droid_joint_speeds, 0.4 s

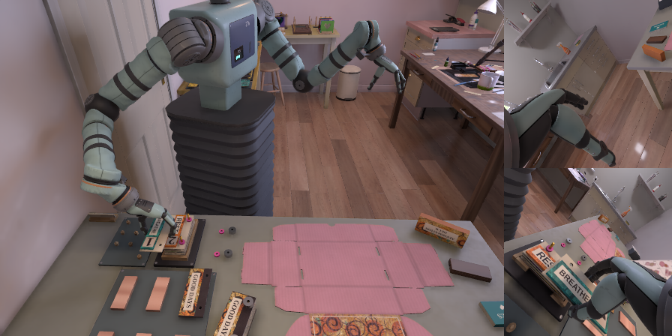R joints -51 28 43 102 112 -79 -52, 56 -540 924, 1 -2 -100, 94 35 0, 53, tips 13 6 105, 20 73 105, 5 72 106. L joints 37 3 3 104 45 -129 53, 524 184 1116, 0 0 -100, -100 0 0, 81, tips 13 10 103, 18 -89 104, 3 -90 105. Torso joints 400. Base. Camera 525 -971 1519, -34 75 -57, 92 40 -3

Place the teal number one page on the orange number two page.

[-0.05, -0.33, -0.18, 0.41, -0.37, 0.13, 0.12, 0.52, 0.000, 0.000, 0.000, 0.000, 0.000, 0.000, 0.000, 0.000, 0.000, 0.01, 0.00, 0.00, 0.00, 0.00, -0.01, 0.00, 0.00, 0.000, 0.000, 0.000, 0.000, 0.000, 0.000, 0.000, 0.000, 0.000, -0.002, 0.000, 0.000, 0.000]
